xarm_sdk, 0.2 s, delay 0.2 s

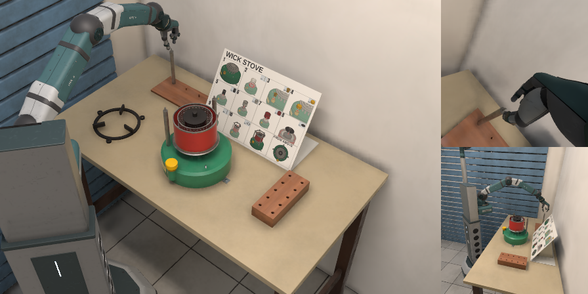R 653 -458 206, 3 -2 -100, 78 -63 3, 15, tips 15 26 124, 15 68 125, 6 43 74. Base. Camera -1178 -327 1427, 70 -13 -70, -18 -98 0
arm.set_servo_cartesian([652.6, -458.0, 206.2, 178.1, 0.0, 51.1])
arm.set_gripper_position(135)
arm.move_thumb(14.8, 25.6, 124.3)
arm.move_index(15.2, 68.1, 125.4)
arm.move_middle(6.4, 43.5, 74.0)
base.move(0.0, 0.0, 0.0)

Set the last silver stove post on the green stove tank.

arm.set_servo_cartesian([652.9, -457.6, 189.4, 178.0, -0.1, 51.2])
arm.set_gripper_position(136)
arm.move_thumb(15.0, 25.3, 124.3)
arm.move_index(15.1, 67.8, 125.4)
arm.move_middle(6.3, 43.4, 74.0)
